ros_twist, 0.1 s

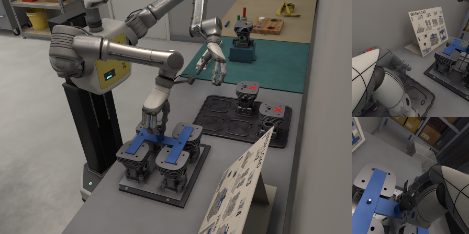R 617 -290 192, 0 0 -100, -7 -100 0, 28, tips 16 32 134, 25 76 135, 6 76 135, -11 71 131. L 593 82 203, -20 -54 -82, -94 35 0, 104, tips 9 10 133, 24 -110 136, 6 -112 136, -11 -112 132. Base. Camera 1187 -965 885, -48 65 -59, 83 55 -6

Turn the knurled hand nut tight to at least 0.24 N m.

right_twist: {linear: {x: 0.003, y: -0.003, z: 0.004}, angular: {x: -0.01, y: 0.03, z: -2.11}}
right_gripper: {position: 0.013}
right_thumb: {thumb_x: 0.000, thumb_y: 0.000, thumb_z: 0.000}
right_index: {index_x: 0.000, index_y: 0.000, index_z: 0.000}
right_middle: {middle_x: 0.000, middle_y: 0.000, middle_z: 0.000}
right_ring: {ring_x: 0.000, ring_y: 0.000, ring_z: 0.000}
left_twist: {linear: {x: 0.000, y: 0.000, z: 0.000}, angular: {x: 0.00, y: 0.00, z: 0.00}}
left_gripper: {position: 0.104}
left_thumb: {thumb_x: 0.000, thumb_y: 0.000, thumb_z: 0.000}
left_index: {index_x: 0.000, index_y: 0.000, index_z: 0.000}
left_middle: {middle_x: 0.000, middle_y: 0.000, middle_z: 0.000}
left_ring: {ring_x: 0.000, ring_y: 0.000, ring_z: 0.000}
cmd_vel: {linear: {x: 0.000, y: 0.000}, angular: {z: 0.00}}
